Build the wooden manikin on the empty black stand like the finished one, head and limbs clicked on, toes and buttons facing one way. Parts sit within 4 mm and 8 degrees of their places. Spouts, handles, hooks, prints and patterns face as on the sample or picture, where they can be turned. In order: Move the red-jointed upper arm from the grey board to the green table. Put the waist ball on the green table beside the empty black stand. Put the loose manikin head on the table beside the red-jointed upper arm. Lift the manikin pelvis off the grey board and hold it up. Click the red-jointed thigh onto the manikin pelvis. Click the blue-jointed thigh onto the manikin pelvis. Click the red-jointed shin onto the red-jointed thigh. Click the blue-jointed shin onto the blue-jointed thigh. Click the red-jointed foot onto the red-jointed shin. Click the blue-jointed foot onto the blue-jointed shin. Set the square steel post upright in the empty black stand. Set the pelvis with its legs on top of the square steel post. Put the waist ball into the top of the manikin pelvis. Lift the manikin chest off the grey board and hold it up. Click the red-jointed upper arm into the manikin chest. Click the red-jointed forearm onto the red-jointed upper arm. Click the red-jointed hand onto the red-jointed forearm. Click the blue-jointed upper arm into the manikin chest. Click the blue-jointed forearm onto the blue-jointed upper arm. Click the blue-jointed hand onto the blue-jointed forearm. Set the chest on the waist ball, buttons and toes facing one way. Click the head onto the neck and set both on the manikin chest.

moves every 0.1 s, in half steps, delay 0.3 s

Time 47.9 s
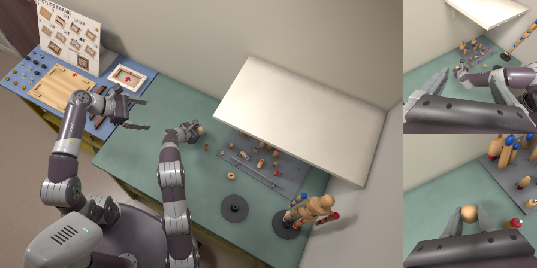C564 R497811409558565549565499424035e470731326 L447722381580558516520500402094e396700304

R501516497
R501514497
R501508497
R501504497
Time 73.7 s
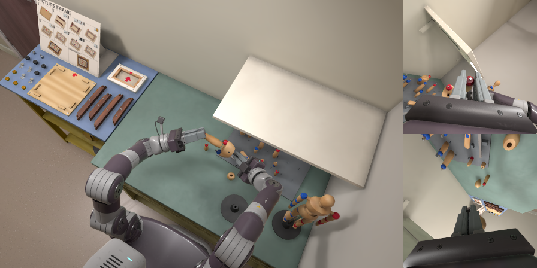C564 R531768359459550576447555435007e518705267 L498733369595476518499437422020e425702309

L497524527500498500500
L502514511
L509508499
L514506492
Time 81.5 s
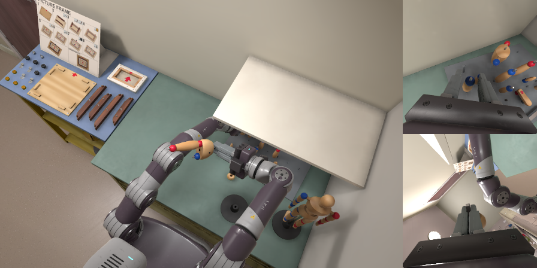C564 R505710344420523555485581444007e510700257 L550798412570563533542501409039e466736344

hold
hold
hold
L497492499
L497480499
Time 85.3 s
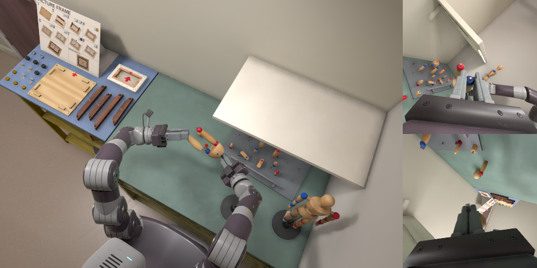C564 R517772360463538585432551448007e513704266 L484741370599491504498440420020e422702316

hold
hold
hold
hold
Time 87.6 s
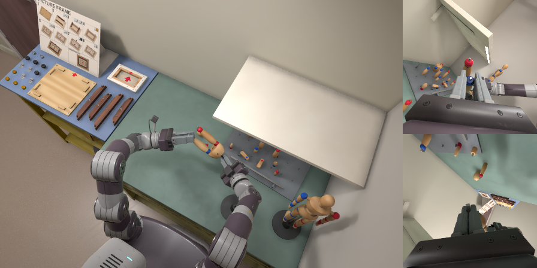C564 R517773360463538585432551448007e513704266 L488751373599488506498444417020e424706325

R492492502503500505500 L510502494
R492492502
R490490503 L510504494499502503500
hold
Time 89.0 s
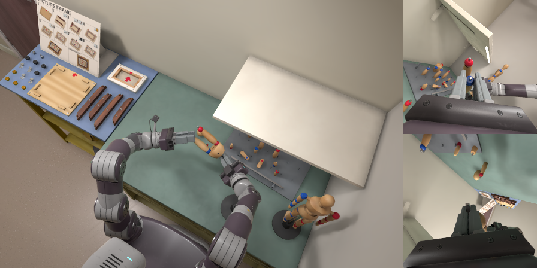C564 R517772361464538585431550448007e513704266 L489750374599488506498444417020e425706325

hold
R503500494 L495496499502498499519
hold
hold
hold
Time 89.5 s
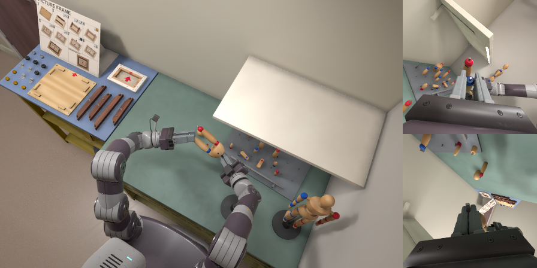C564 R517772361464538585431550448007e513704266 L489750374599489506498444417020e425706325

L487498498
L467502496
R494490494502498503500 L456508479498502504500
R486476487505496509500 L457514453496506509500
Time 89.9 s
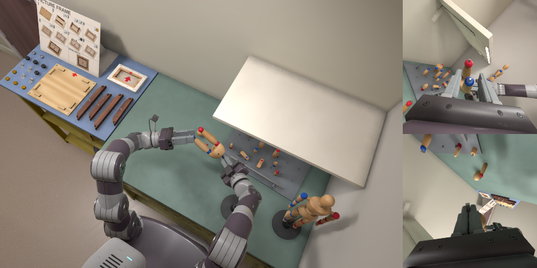C564 R517773360464538585431550448007e513704266 L489750374599488507499444417039e424706325

R489450481508494514500 L484526440495512519500
R505422476513492515500 L526540446495514528500
R521402476515492514500 L563552461499514535500
R530398476515492510500 L580558479503512537500
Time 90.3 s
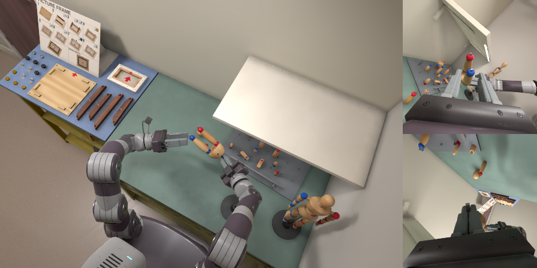C564 R516771360462536585430549448007e513704265 L481752370599491505499443418039e421705322

R535402473512494505500 L588558493509508539500
R538406469508496502500 L594554504514504536500
R539408464505496501500 L598548510517500534500
R542410460503496498500 L601540516520496530500
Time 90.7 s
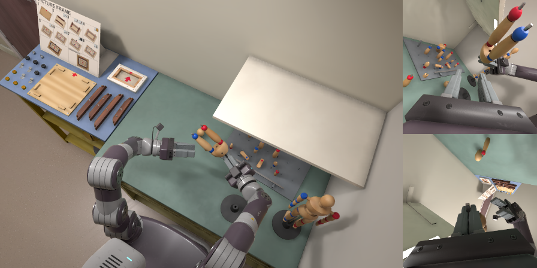C564 R519753355454525586429547448007e511701259 L491762362599513496505442418039e425704319

R543414455500498496500 L601532520522494527500
R543418450496502493500 L605524523524490521500
R545420446492504491500 L607516522524488518500
R546424444490508490500 L607510517524486514500
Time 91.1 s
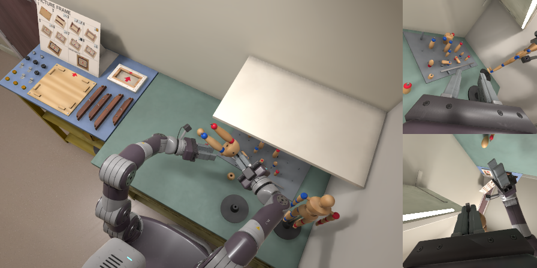C564 R528734348452521585430549448007e509699254 L512773364593537498516454413039e434705320

R546432448488510491500 L607506514523484512500
R545438454485512490500 L611504512523480512500
R538450466489510493500 L612504510523478512496
R527466480493506495500 L610504506520476511500
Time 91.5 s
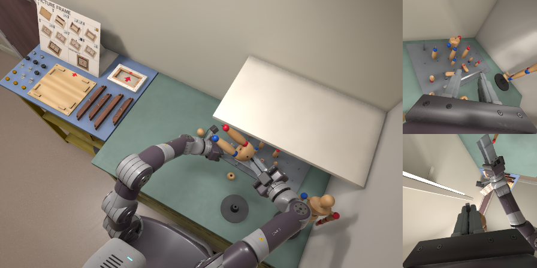C564 R538718337456529585432551447007e506698250 L534777369587549511528471408039e446708321

R515482494 L596506503515476510500
R503490498500502500500 L577508502512476509500
L563512501509478511500
R496496498 L553518504505480513500
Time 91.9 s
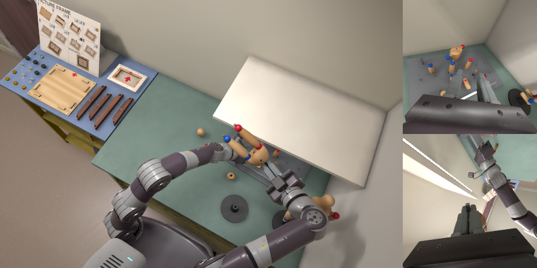C564 R546708330463539584431550447007e507698250 L560779371578554532545489411035e464717319

L547530510499480514500
L537536513498482513500
L522530515499486510500
L510518513
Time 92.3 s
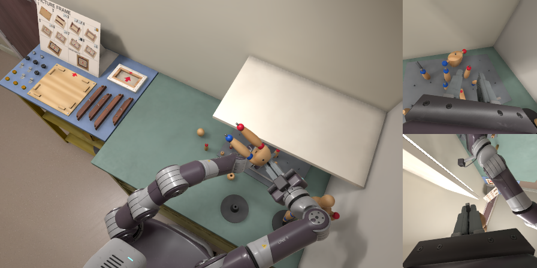C564 R547707330464538585431550448007e507698250 L571783371568557545557497418035e473723318

hold
L498500501
hold
hold
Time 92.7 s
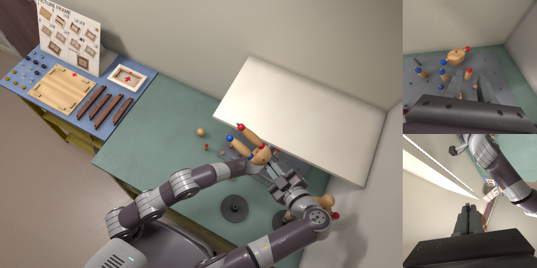C564 R547708330464538585431550448007e507698250 L577789374559563550564501423035e481732319

hold
hold
hold
R496496500 L497496499
R494496501 L496496500
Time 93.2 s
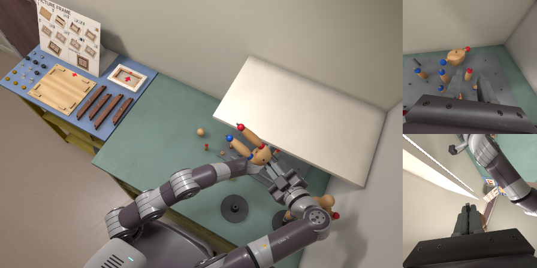C564 R547708330464538585431550448007e507698250 L577790374559563550564501423035e481733319

hold
hold
R496498498
hold
L505506504498500501500
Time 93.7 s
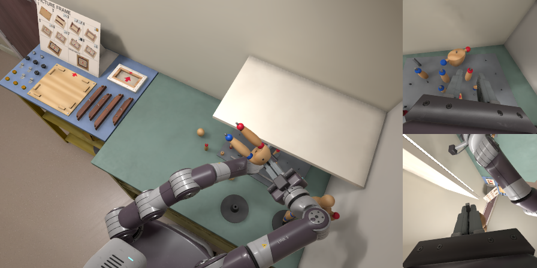C564 R547707330464538585431550448007e507698250 L577789374559563550564501423035e481732319

L514518513
L522528518
L524530521500498500500
L523526519
L520522519
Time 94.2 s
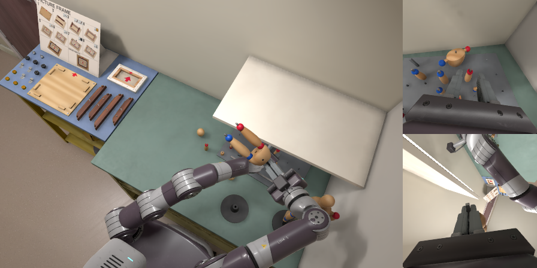C564 R547708330464539585431550448007e507698250 L579792376559564550564501423035e483735320

L515516514
L510512510
L505506504
hold
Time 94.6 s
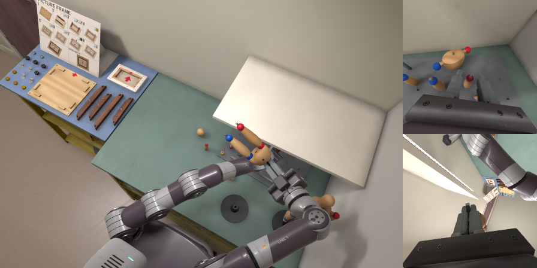C564 R547708330464539585431550448007e507698250 L584798380558564550565501424035e488748324

hold
hold
hold
L497496499500500500465
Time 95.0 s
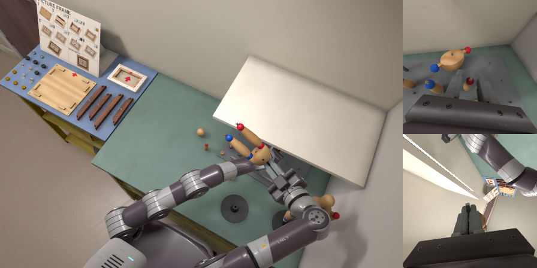C564 R547708330464538585431550448007e507698250 L585800381558564550565501424035e489750324

hold
hold
hold
L497494499
L497482499
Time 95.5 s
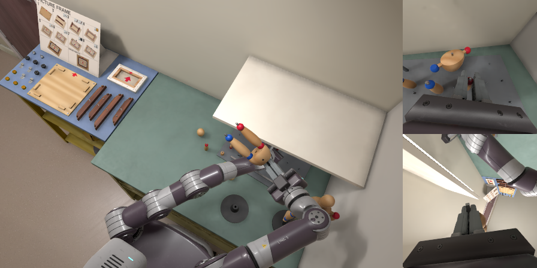C564 R547708330464538585431550448007e507698250 L585799381558564550565501424016e489750324

L497468499
L497458499
L497458499
L497466499
L497476499
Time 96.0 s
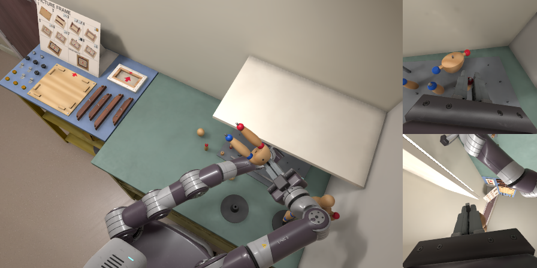C564 R547708330464538585431550448007e507698250 L585795381558564550565501424016e489749324

hold
L496494498
hold
hold
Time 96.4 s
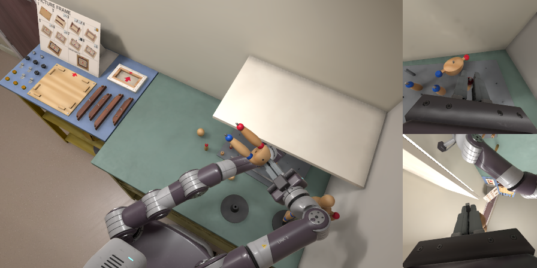C564 R547708330464538585431550448007e507698250 L585790381558564550565501424016e488748324

L497478499
R496500500 L499456505501500497500
R494520501496498505500 L496446533507498489500
R491544501489498509500 L491452565513496479500
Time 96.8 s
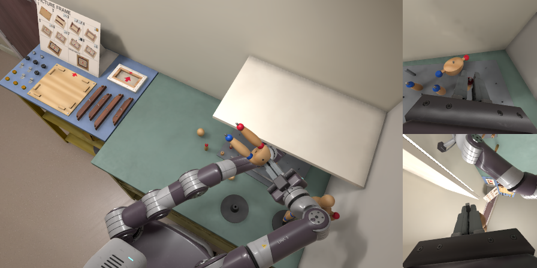C564 R547708330464538585431550448007e507698250 L585789381558564550565501424016e488748324

R484576500482496513500 L480458590517496474500
R477600497476494518500 L468464601520498475500
R470612492473492520500 L455468602521502476500
R465606488473492518500 L450474593519504480500
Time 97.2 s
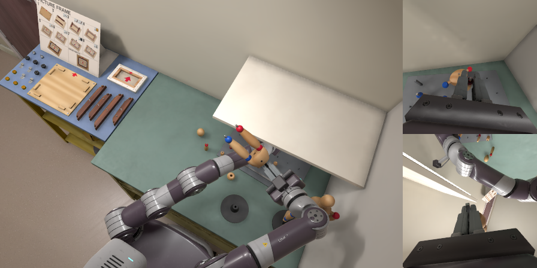C564 R546714331461541583430545445007e508698251 L585780390563555555566499425016e487747326

R470574487480494514500 L456480564513506486500
R480542489489496509500 L470488536507504492500
R485528490491496505500 L477492520504504495500
R486524492493496504500 L479494519504502495500
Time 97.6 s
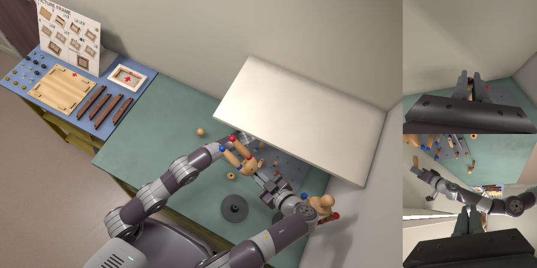C564 R540736329451550572428524435007e509699252 L576774410571537560565499424016e480743334

R484524493493498504500 L476490523504502495500
R484524493493498504500 L479494519504504495500
R486524492494498506500 L478496517
R480536489491496508500 L467496523502506496500
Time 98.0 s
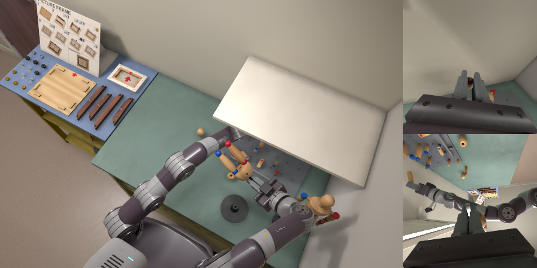C564 R537743328447552567429517432007e510699252 L572773415574532560563499422016e476741338

R465562479484492512500 L440496537503514494500
R448582470476488514500 L414498543504520491500
R443582466476488514500 L396502536502522492500
R452564468481490511500 L391504523499522494500
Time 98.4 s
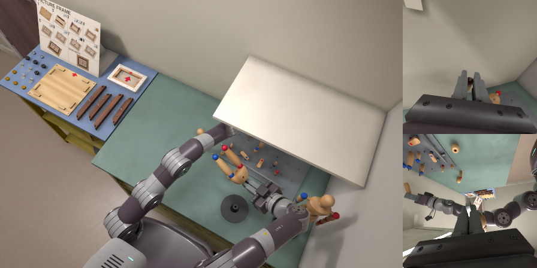C564 R532753325442554561431507428007e511699253 L564772422578527557559500419016e471738342

R467542475487494510500 L389508508494522494500
R481524483491496505500 L389508495491522496500
R491508492 L392510484488522495500
L391508475486522496500
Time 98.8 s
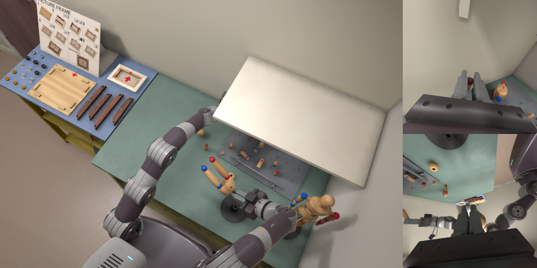C564 R523767319434557549436491424007e512700255 L543773427587523544546497411016e457732349

L392506465485522495500
L393502455483522494500
L398500448481520495500
L401498444480520493500
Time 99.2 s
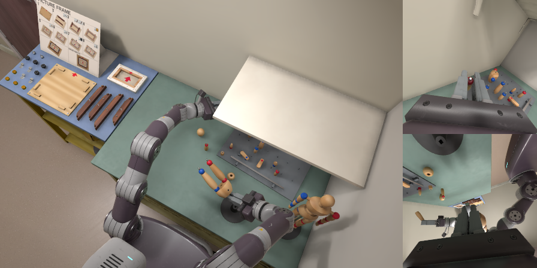C564 R522768318433557547437489423007e512700255 L523775424592523531534489407016e447728351

L404494437480518493500
L407490431477518492500
L412482426479518491500
L414478423478516490500
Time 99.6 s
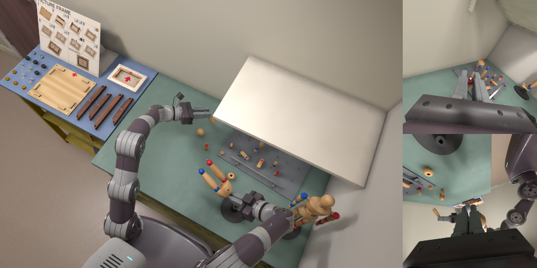C564 R522768318433557547437489423007e512700255 L502775413596522515520475405016e434723350

L418474422478516490500
L423470418477516488500
L428466415476514486500
L432460410478512485500
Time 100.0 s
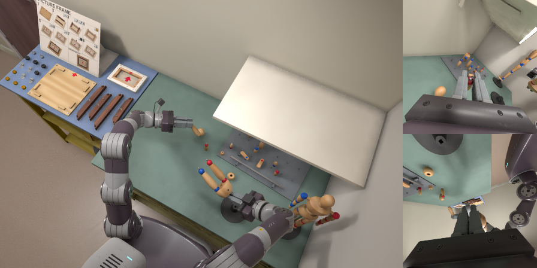C564 R522768318433557547437489423007e512700255 L484772398599517502509459409016e424718346

L438454409479512484500
L445452407479512484500
L453448407480510481500
L467442406483508482500
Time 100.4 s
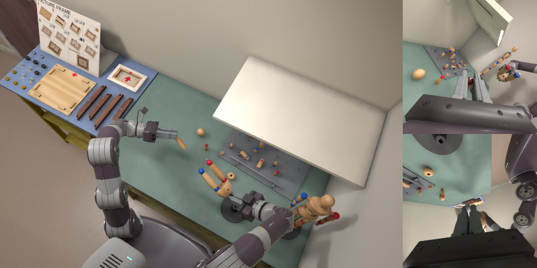C564 R522768318433557547437489423007e513700255 L469765381599507491497445417016e416713339

R501498497 L486438404486504483500
R501498497501500502500 L513442414492500486500
L546456439500496493500
L560470463505494497500
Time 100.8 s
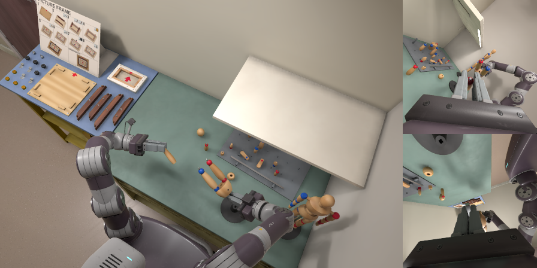C564 R521768318433557547437489423007e513700255 L460755361599494486486435426016e412707329

L550484483
L531492494
L512496500502498499500
L503498501
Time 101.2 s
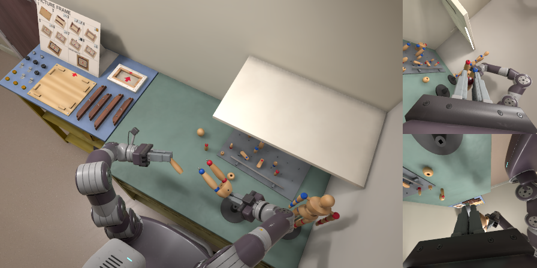C564 R522768318433557547437489423007e513700255 L469747350599489489484435426016e417701314

hold
hold
hold
hold
hold
